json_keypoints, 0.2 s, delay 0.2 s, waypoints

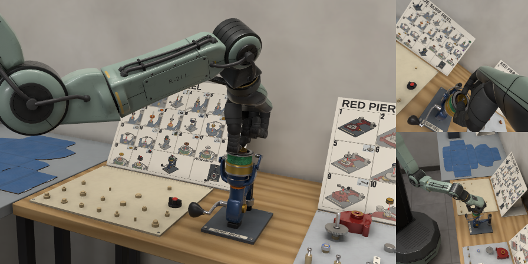R 701 159 175, 1 2 -100, 65 76 2, 11, tips 22 35 128, 23 76 131, 8 54 78, -13 50 69. Base. Camera 360 -660 440, 28 93 -25, 96 -28 5
{"arm": {"points": [699.7, 156.9, 295.4, 690.8, 147.1, 175.1, 711.1, 170.5, 175.7], "thumb": [22.2, 34.8, 128.4], "index": [23.4, 76.2, 130.7], "middle": [8.1, 53.6, 77.7], "ring": [-13.3, 50.2, 69.4]}, "base": [0.0, 0.0, 0.000]}

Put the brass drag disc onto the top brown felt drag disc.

{"arm": {"points": [699.2, 156.1, 296.0, 691.4, 148.1, 175.7, 709.9, 169.1, 176.3], "thumb": [22.2, 35.8, 128.4], "index": [23.4, 75.2, 130.7], "middle": [8.1, 53.1, 78.2]}, "base": [-0.2, 0.0, 0.000]}
